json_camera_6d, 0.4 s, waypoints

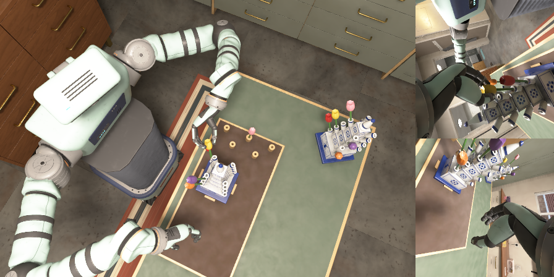R -63 291 850, 20 61 77, 88 -46 14, 41, tips 12 12 105, 18 66 106, 3 66 105. L 1 14 920, 26 92 31, 96 -29 6, 17, tips 12 -24 104, 18 -55 105, 3 -53 105. Base. Camera 1102, 0 -29 -96
{"right": {"position": [-0.063, 0.291, 0.850], "rotation": [-0.438, -0.642, 0.629, 0.876, -0.463, 0.138], "gripper": 0.041, "thumb": [0.012, 0.012, 0.105], "index": [0.018, 0.066, 0.106], "middle": [0.003, 0.066, 0.105]}, "left": {"position": [0.001, 0.014, 0.920], "rotation": [-0.145, -0.278, 0.950, 0.956, -0.288, 0.061], "gripper": 0.017, "thumb": [0.012, -0.024, 0.104], "index": [0.018, -0.055, 0.105], "middle": [0.003, -0.053, 0.105]}, "base": [0.000, 0.000, 0.000]}

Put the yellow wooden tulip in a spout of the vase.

{"right": {"position": [-0.063, 0.291, 0.850], "rotation": [-0.438, -0.642, 0.629, 0.876, -0.463, 0.138], "gripper": 0.041, "thumb": [0.013, 0.012, 0.105], "index": [0.018, 0.066, 0.106], "middle": [0.003, 0.066, 0.105]}, "left": {"position": [0.002, 0.016, 0.923], "rotation": [-0.145, -0.278, 0.950, 0.956, -0.288, 0.061], "gripper": 0.002, "thumb": [0.013, -0.031, 0.102], "index": [0.018, -0.050, 0.104], "middle": [0.004, -0.050, 0.104]}, "base": [0.000, 0.000, 0.000]}
